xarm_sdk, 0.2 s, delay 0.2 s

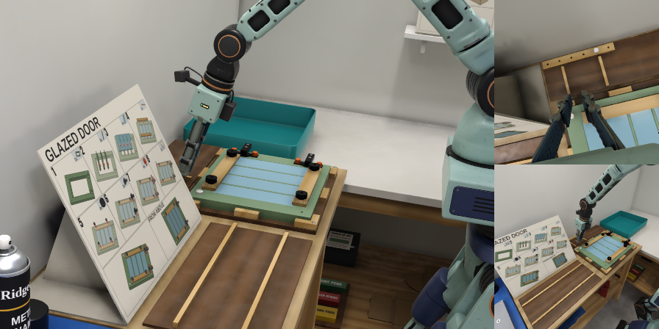R 626 53 921, 28 0 -96, 0 -100 0, 24. Base. Camera 198 1592 1534, 18 -92 -35, -97 -22 9
arm.set_servo_cartesian([625.7, 53.1, 921.3, 179.8, -16.0, 0.1])
arm.set_gripper_position(145)
base.move(0.0, 0.0, 0.0)

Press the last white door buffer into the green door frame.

arm.set_servo_cartesian([706.1, -3.1, 921.1, 179.9, -16.2, 0.1])
